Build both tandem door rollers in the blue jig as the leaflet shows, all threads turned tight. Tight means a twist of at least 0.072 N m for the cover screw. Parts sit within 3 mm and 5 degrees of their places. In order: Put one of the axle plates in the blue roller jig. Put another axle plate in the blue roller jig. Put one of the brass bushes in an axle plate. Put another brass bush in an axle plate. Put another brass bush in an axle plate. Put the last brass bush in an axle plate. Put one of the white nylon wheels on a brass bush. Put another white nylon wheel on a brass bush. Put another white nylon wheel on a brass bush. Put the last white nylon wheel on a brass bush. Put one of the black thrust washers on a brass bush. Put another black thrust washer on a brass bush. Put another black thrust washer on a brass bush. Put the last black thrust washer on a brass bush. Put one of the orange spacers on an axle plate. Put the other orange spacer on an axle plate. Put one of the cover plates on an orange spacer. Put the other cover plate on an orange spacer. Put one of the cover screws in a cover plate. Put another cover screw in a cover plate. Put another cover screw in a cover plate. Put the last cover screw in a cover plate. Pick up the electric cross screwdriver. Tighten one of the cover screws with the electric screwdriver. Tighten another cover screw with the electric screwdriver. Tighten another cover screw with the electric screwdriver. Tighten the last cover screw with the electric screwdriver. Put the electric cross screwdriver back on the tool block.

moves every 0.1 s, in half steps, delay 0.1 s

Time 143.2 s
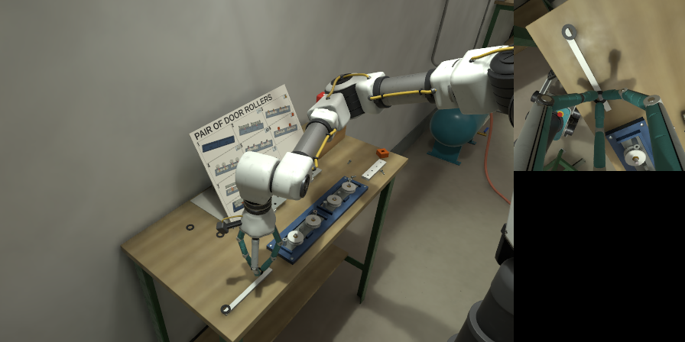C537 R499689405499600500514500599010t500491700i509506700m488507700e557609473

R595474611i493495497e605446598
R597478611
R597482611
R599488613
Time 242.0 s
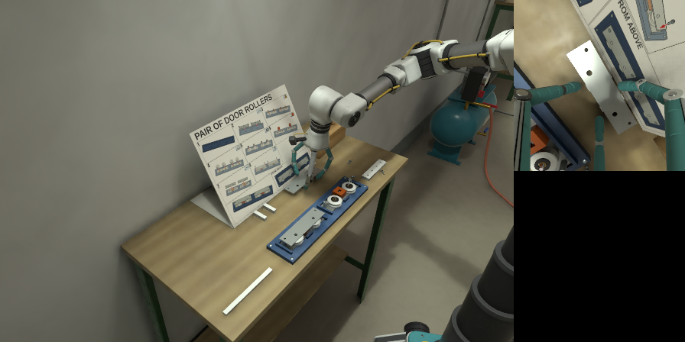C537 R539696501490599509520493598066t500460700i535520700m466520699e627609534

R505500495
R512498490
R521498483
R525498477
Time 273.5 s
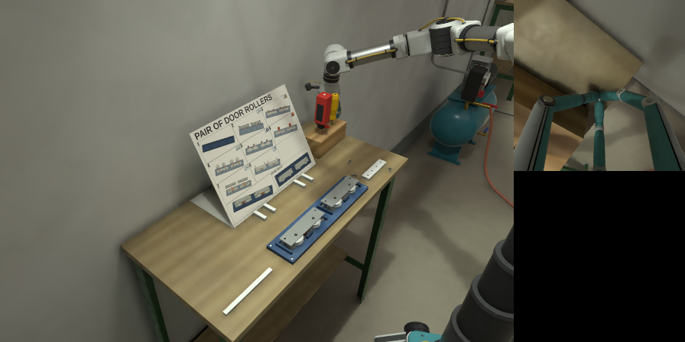C537 R565699589496600501558501581003t500494700i506504699m492505699e645595544

hold
Rm504498499
hold
Rt500502499i498499499m503499499
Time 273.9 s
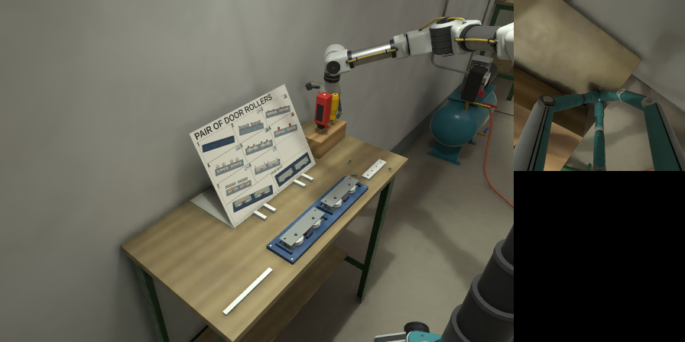C537 R566699590496600501560501580003t500494700i506504699m492505699e645595544

Rt500501500i499500500m501499500
Rt500499500i501500500m499500500
R503496496t500498500i501501500m498500500
Rt500498500i502501500m498501500
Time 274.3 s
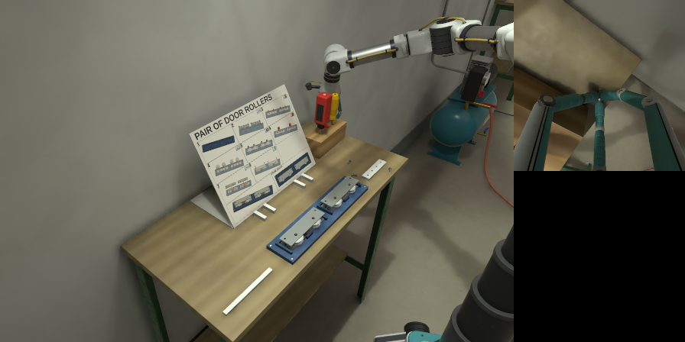C537 R566699590496600501560501580004t500493700i507505699m491506700e645595544

Rt500497500i502502500m498501500
Rt500493500i505503500m495503500
Rt500494500i504502500
hold
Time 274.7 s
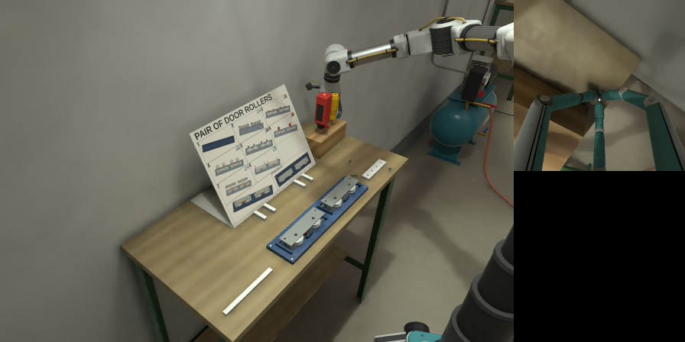C537 R566699589496600501560501580011t500489700i510507699m488507699e645595544

hold
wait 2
R503480496
R504464501
R514450512502498500500
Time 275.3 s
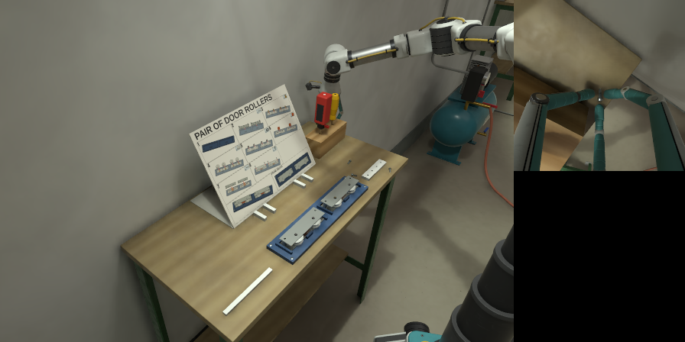C537 R566698589496600501560501580018t500485700i512508699m485508699e645595544

R528444528502494502500m501499500
R541440540504490503500m502499500
R550440546504486503500
R569444528502476500500
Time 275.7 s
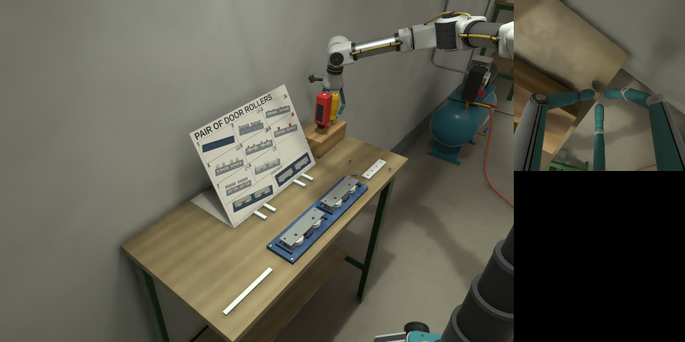C537 R569691593495600502558501581017t500485700i512508699m486508699e649591546

R590448509502464498500
R608456481501452496500
R617466458501442494500
R616476436499436492500
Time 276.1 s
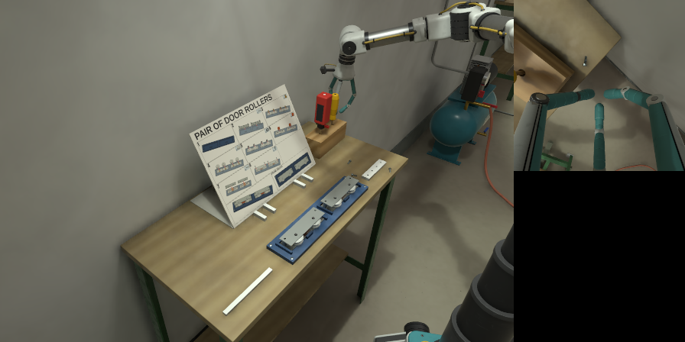C537 R581683596495600503544500590017t500485700i512508699m487507699e661584548

R612486421499430492500
R608492411497428493500
R605496404497426495500
R601498403497428495500
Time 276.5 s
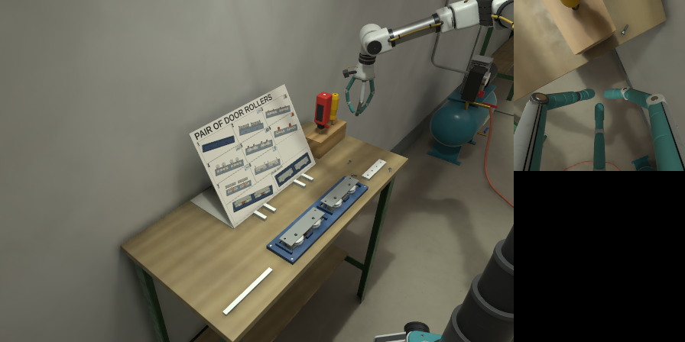C537 R598681586498600502510498599017t500485700i512508699m487507699e678573547

R592498410497432495500e565442481
R576500424496444497500e551456483
R557500444496458497500e536472487
R533498464498474500500e519486493
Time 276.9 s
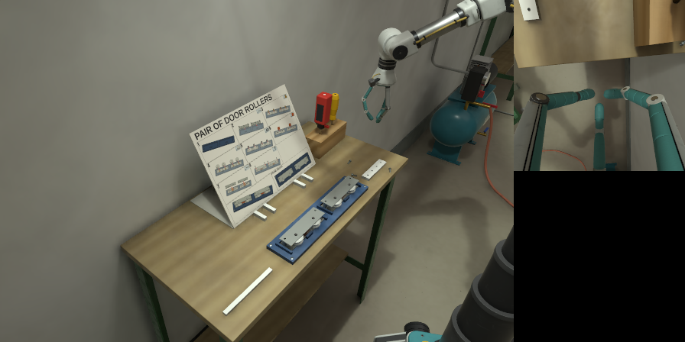C537 R613681573500600501473499596017t500485700i512508699m487507699e689562544

R519498481
hold
hold
hold
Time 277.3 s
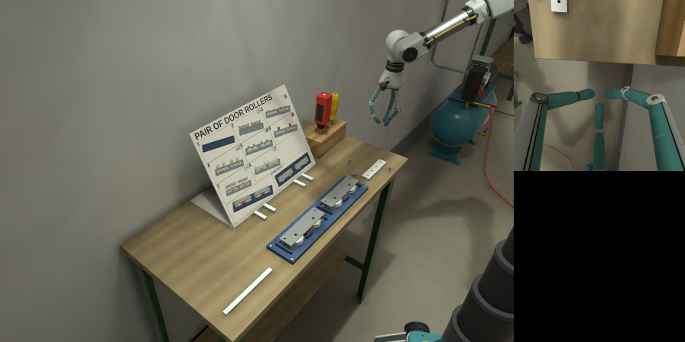C537 R617681568500600500463500593017t500485700i512508699m487507699e692560543

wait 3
R500498498
hold
hold
R500498498t500496501i504502501m496502501
Rt500477506i521512506m480512506
Rt500450505i546526506m455526506
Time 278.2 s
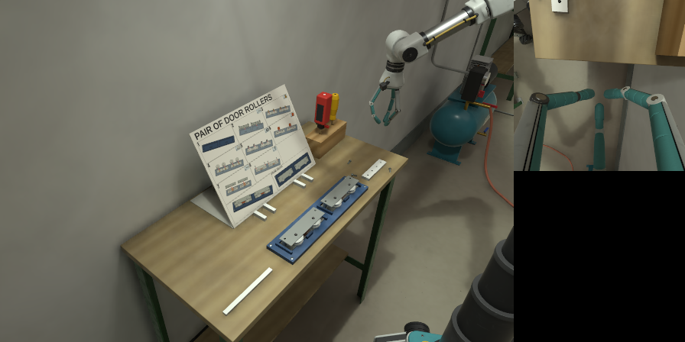C537 R617681568500600500463500593018t500484700i513508699m487508700e692560543

R500496498t500440500i559534500m441534500
Rt500446494i548527494m452528494
hold
hold
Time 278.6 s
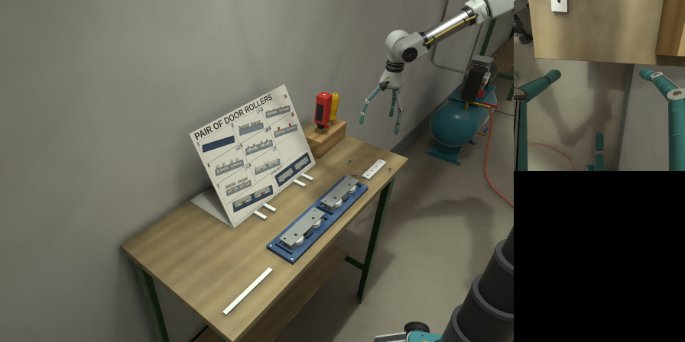C537 R617681568500600500463500593157t500417703i574543703m426543703e692560543

hold
hold
R499498494t500505500i495498500m504497500
R495498489t500511500i491495500m509494500
R486498482t500511500i490494500m509494500
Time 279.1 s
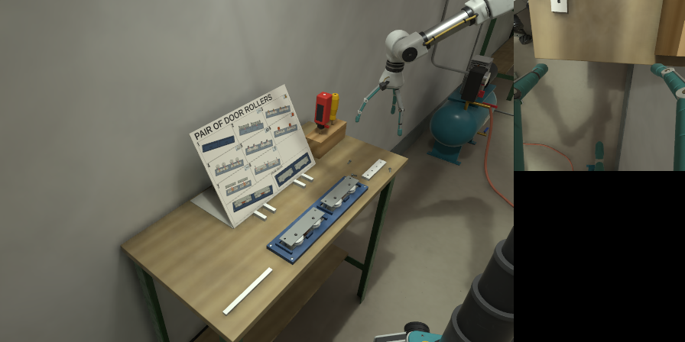C537 R616681568500600500463500593172t500408700i580546700m420546700e692560543

R479498475t500511499i491494499m509495499
R471498465t500511500i491495500m509495500
R464498456t500511500i490495500m510495500
R457498449t500512500i489494500m510494500
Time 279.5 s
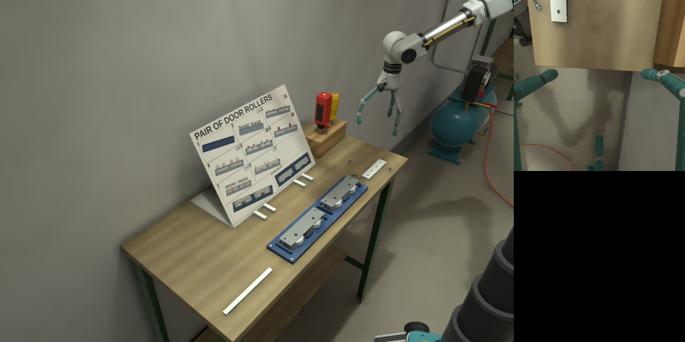C537 R613681565500600500463500593141t500424700i567538700m433539700e691561544

R449496444t500511500i490494500m510495500
R444496437t500512500i490494500m510494500
R439498433t500512500i490494500m510494500
R438498428t500512500i490494500m510494500
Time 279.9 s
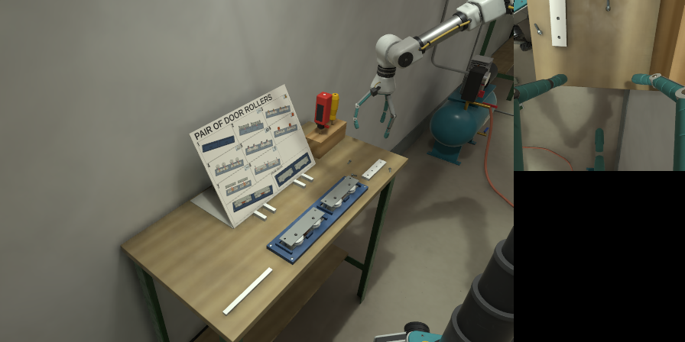C537 R605681557500600500463500593110t500439700i553531700m446531700e687564545

R436498426t500512500i490494500m510494500
R436498426t500512500i490494500m510494500
R436498428500500500500t500512490i490494494m510494497
R437496430t500512479i490494484m510494486
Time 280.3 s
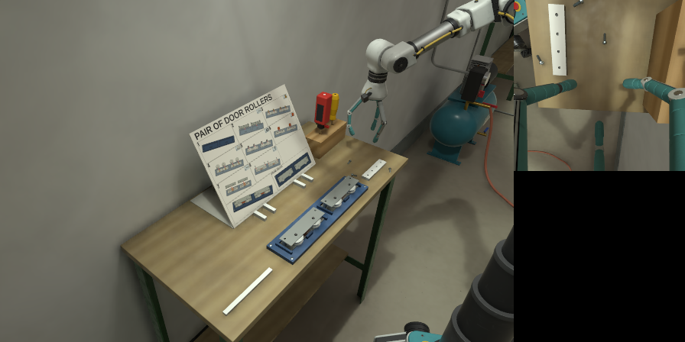C537 R595681546500600500463500593079t500456699i540523699m459524700e681570547

R441498435t500512471i490494474m510494477
R446498440t500511479i490495475m510494473
R453498445t500511490i491495485m509495482
R460496452t500510498i492495495m509495492
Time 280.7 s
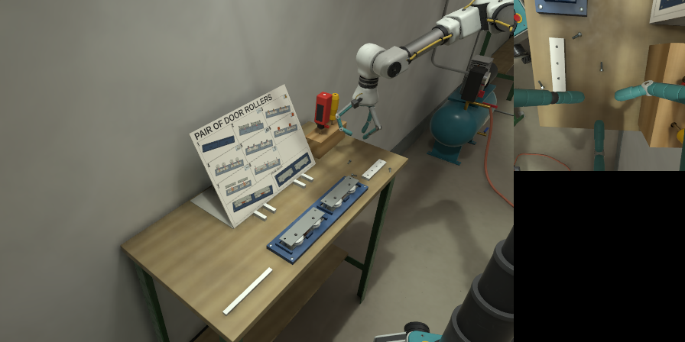C537 R586681536500600500463500593044t500472668i525514670m475514672e673577548

R467496461t500511499i492495499m507496498
R476496470t500505500i495497500
R483498479t500504500i495497500m504498500
R492498487m504498500
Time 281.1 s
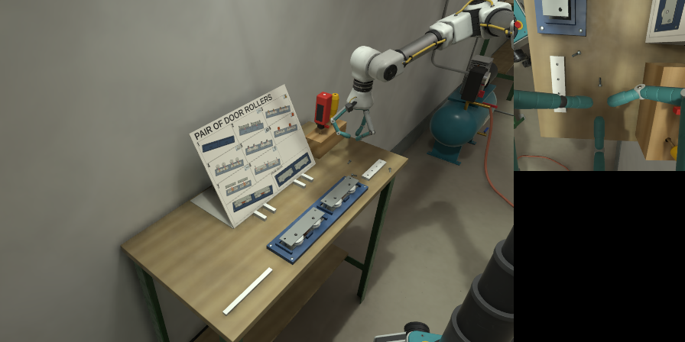C537 R580681531500600500463500593024t500483667i516509668m483510667e667582548

Rt500501500i499500500m501500500
Rt500505497i495497497m505497497
Rt500501500i499500500m502499500
Rt500499501
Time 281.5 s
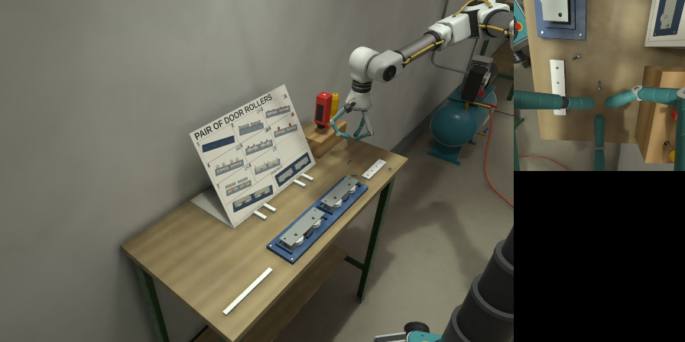C537 R580681530500600500463500593014t500488666i512507666m487508666e666583548

hold
R502500498i501500500
R504512501
R507528505
R512552512
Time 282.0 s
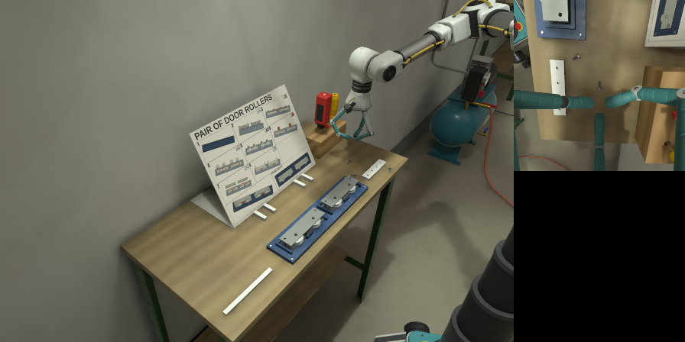C537 R580682530500600500463500593017t500485668i513507667m487508667e666583548

R516572516
R518584519
R516584516
R512572512
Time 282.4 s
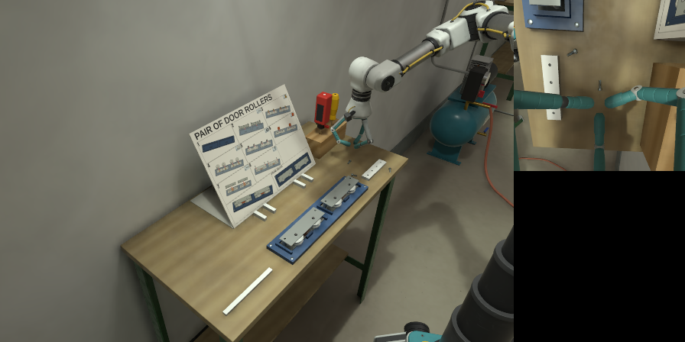C537 R582691532500600500463500593017t500485668i513507667m487508667e666585548

R509556505502498500500
R506534501
hold
R502504498500500500500
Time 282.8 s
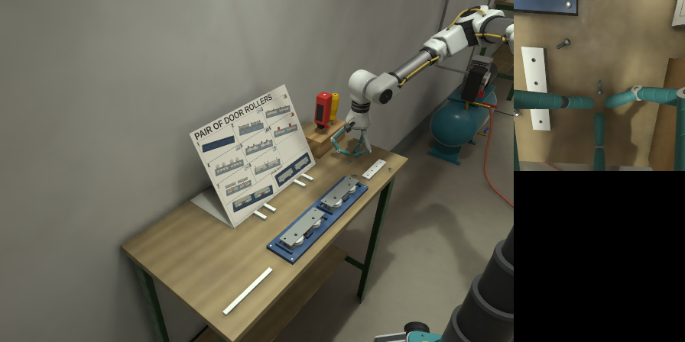C537 R583702534500600500462500593017t500485668i513507667m487508667e665589547

hold
hold
hold
R490502486e484502500
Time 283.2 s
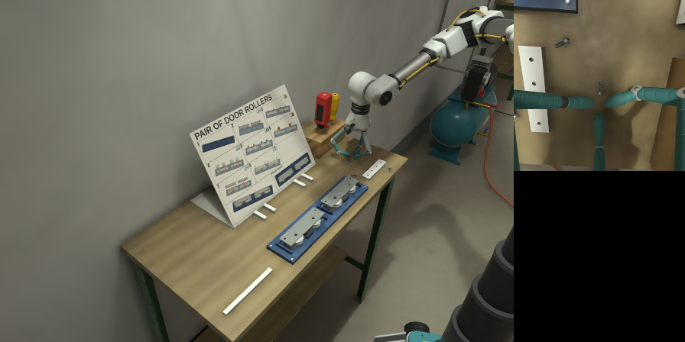C537 R583703534500600500462500593017t500485668i513507667m487508667e664589547

R479508477e474510498
R479516477e474518496
R484520482
R495520489
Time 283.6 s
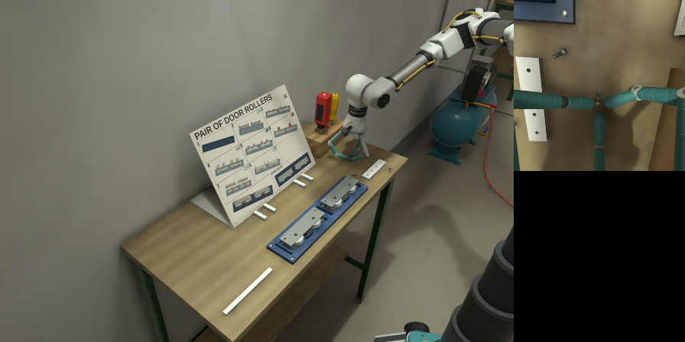C537 R580704532501600500462500593017t500485668i513507667m487508667e662590547

R499516494
hold
R500504498
hold
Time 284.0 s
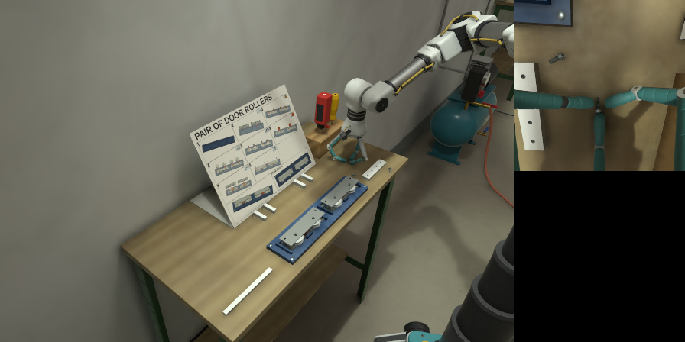C537 R580707531501600500462500593017t500485667i513507667m487508667e660592546

hold
Rt500504500i496498500m504497500
hold
Rt500504500i496498500m504498500
R502498498t500504501i496498500m504498500
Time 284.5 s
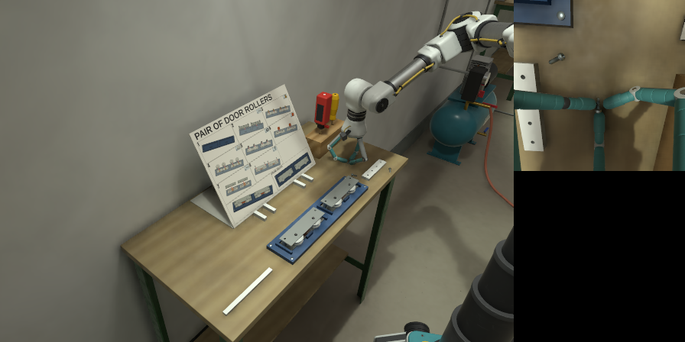C537 R580707531500600500462500593010t500489667i510506667m490505667e660592546

Rt500504501i496498500m504498500
Rt500500501i496498500m501500500
Rt500500499i498499498m502498498
Rt500501499i498499498m503498498
